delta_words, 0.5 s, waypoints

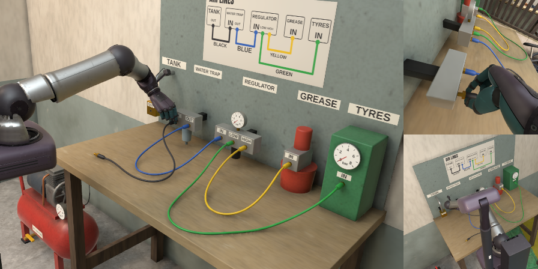R -89 566 1598, 29 93 22, 60 0 -80, 2, tips 12 35 124, 18 59 126, 7 45 63, -10 43 56, -22 42 50. Base. Camera 684, 2 36 93, 100 -6 0

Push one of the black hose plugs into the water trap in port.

R right 4 down 1 away 10 tipaway 0 close 2t509532486i504468484m500500500r500500500l501500500 B500500500
